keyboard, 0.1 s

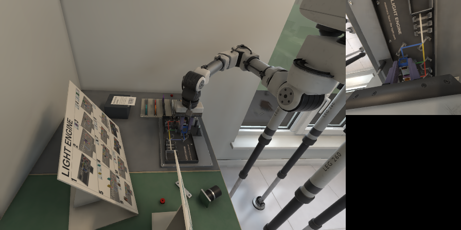R 107 518 609, 0 100 0, -100 0 -10, 25. Base. Camera 1389, 6 60 80, 100 -10 0

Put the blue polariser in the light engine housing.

> f5 s1 x25
